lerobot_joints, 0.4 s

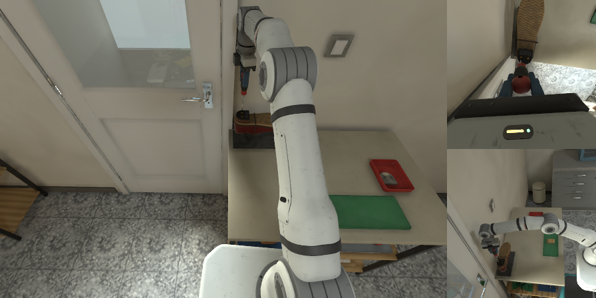R joints -11 49 51 0 79 85, 752 135 345, 2 0 -100, -96 -28 -2, 31. Torso joints 594. Base. Head 5 50. Camera 0 156 820, 64 5 -77, 8 -100 0
{"j1.pos": -11.1, "j2.pos": 49.4, "j3.pos": 50.7, "j4.pos": -0.3, "j5.pos": 78.5, "j6.pos": 85.1, "grip.pos": 28, "t1.pos": 593.8, "forward.pos": 0.0, "left.pos": 0.0, "turn_left.pos": 0.0, "pan.pos": 4.6, "tilt.pos": 50.4}

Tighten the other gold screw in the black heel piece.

{"j1.pos": -11.2, "j2.pos": 48.8, "j3.pos": 51.6, "j4.pos": -0.8, "j5.pos": 78.3, "j6.pos": 32.7, "grip.pos": 20, "t1.pos": 593.9, "forward.pos": 0.1, "left.pos": 0.0, "turn_left.pos": 0.0, "pan.pos": 4.7, "tilt.pos": 50.3}
